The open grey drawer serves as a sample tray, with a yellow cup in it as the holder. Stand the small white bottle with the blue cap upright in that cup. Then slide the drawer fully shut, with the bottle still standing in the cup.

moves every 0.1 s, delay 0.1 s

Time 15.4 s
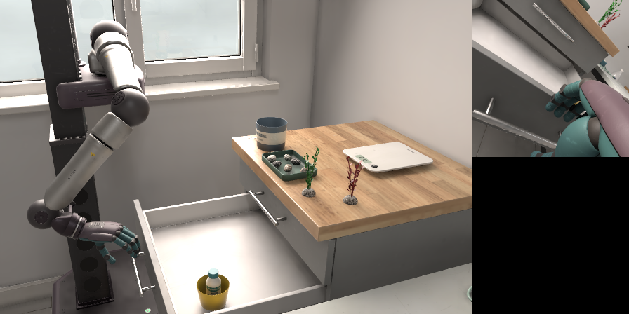C524 R424685501539592501591461515056t515511624i521582625m504582625r488582622l473584609e432588528

hold
hold
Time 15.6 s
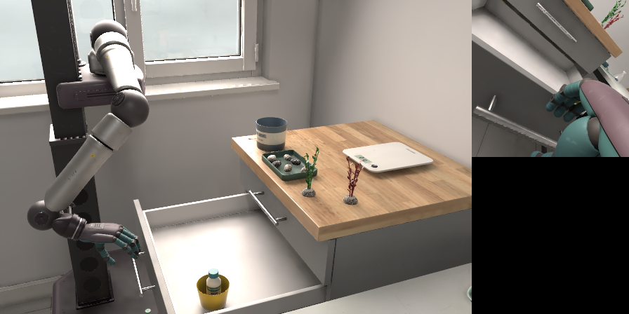C524 R424685501539592500591462517056t515511624i521582625m504582625r488582622l473584609e432588528

hold
hold
R501500501
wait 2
Re498497498
Re494492494
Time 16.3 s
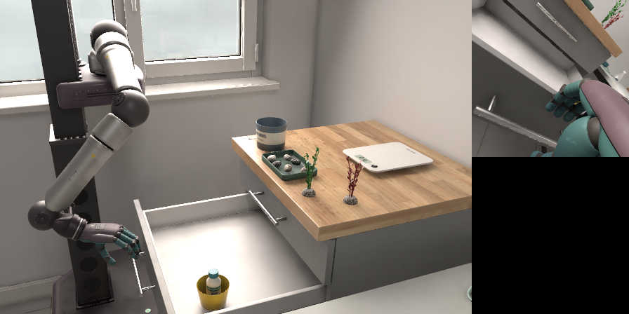C524 R424685501539592500591462516056t515511624i521582625m504582625r488582622l473584609e432588528

Re489486490
R501503500t500506500i500495500m500495500r500495500l500496500e487486490
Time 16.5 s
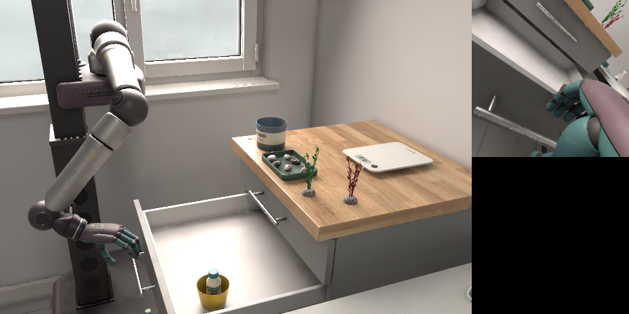C524 R424685501539592500591462516056t515511624i521582625m504582625r488582622l473584609e431587528

R504508500e487492492
R508517500t500506500i500495500m500495500r500495500l500496500
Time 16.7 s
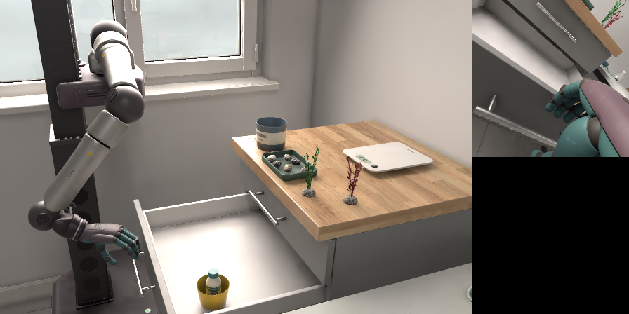C524 R424686501538592500591462516051t515514624i521580625m504580625r488580622l473582609e429585526

R512527501499499500500t500504500i500495500m500495500r500494500l500496500
R517532502t500504500m500495500l500496500
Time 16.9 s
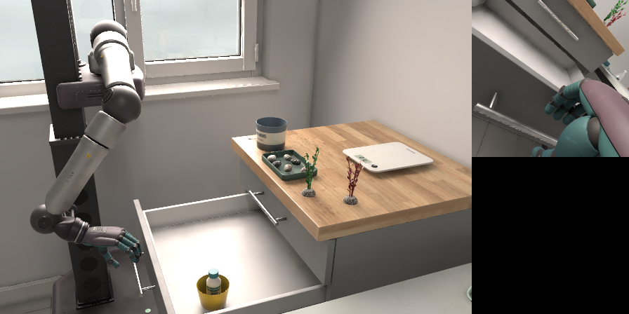C524 R426689501539592500591462516045t515517624i521577625m504577625r488577622l473580609e427584525

R521532504t500504500i500496500m500495500r500494500l500496500
R527524506t500504500i500496500m500495500r500494500l500496500e502512506
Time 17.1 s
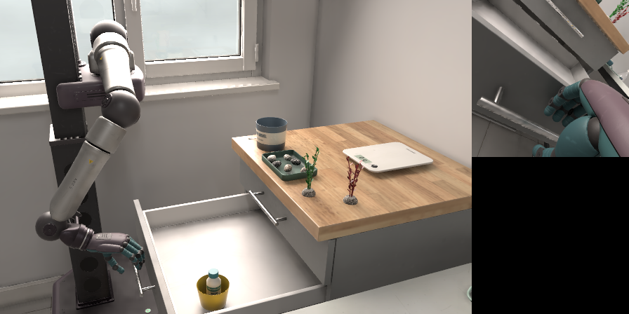C524 R429694501539592500591462517039t515519624i521574625m504573625r488573622l473577609e426588526

R532515511t500504500i500496500m500495500r500494500l500496500
R541507515t499504500i500496500m500495500r500494500l500496500
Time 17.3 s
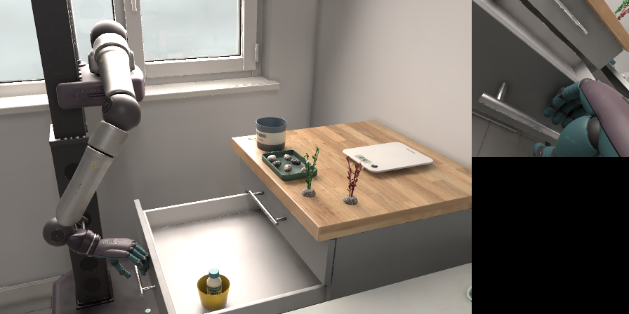C524 R432698501539592500591462517033t516522624i521571625m504568625r488569622l473574609e426590527

R551503519t499504500i500496500m500495500r500494500l500496500e531488506
R558501522t500505500i500496500m500495500r500494500l500496500e536484508
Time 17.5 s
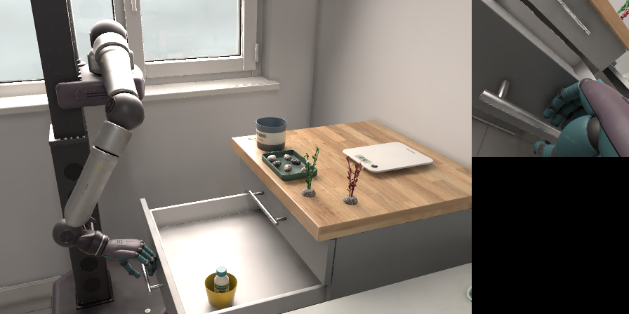C524 R439699504539592500591461517028t515524625i521569625m504564625r488565622l473572609e428590528

R562500524t500505500i500496500m500496500r500494500l500495500
R563500525t500505500i500496501m500496501r500494499l500495500
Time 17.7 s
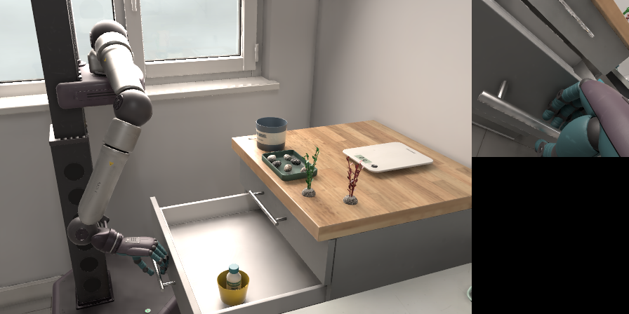C524 R448700507539592500591461517021t515527625i521566625m504560625r488562622l473569609e434588529

R564499525t500505500i500496500m500496501r500494499l500495500
R564499526t500505500i500495500m500496501r500494500l500495500
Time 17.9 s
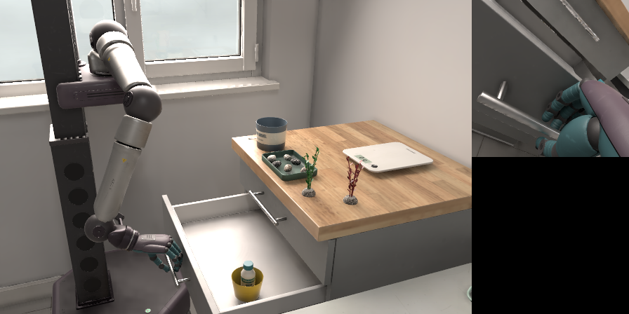C524 R458700510539592500591461517015t515530625i521564626m504556625r488558622l473566609e440586531

R564499526t500505500i500494500m500495500r500495500l500494500
R564499526t500501500i500495500r500496500l500494500
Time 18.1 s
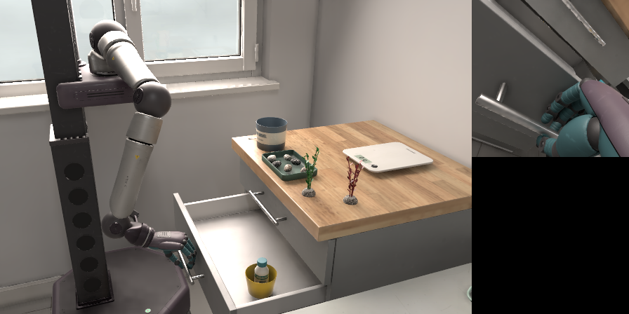C524 R468700514539592500591462517010t515532625i521561626m504553625r488555622l472563609e446584533

R564499525i500494500l500494500
R564498525i500494500r500498500l500494500
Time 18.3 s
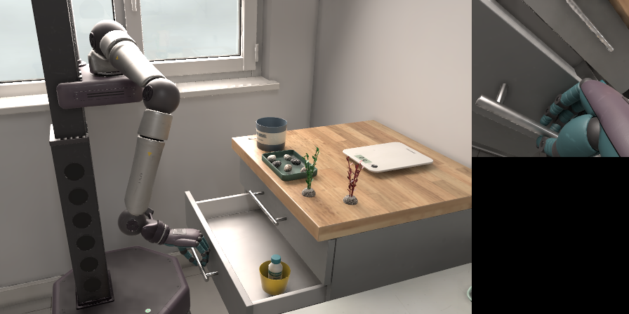C524 R478700518539592500591462517008t514531625i521557626m504550625r487552622l472559610e451582537

R565498525i500494499l500495500
R565498525t501511497m500499500r500495500l500493500
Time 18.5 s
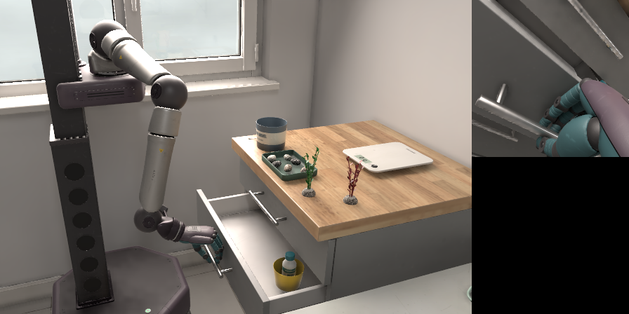C524 R488700521539592500591462517006t514530625i521554626m504549625r487551622l472555610e456581540

R565498525t503525492i499492496m500496498
R561498524t504536484i499487493m501493496r501495498l501497499
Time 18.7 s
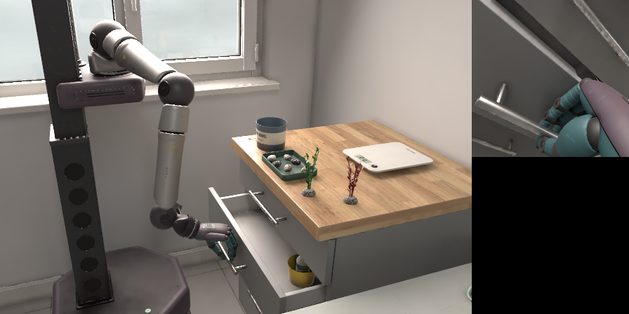C524 R498700525539592500591462517003t514531625i521551625m504548625r487550622l472552610e460580543

R554498522t505538483i499488493m501493496r501494497l501496498
R545498518t505535483i499493496m500496498
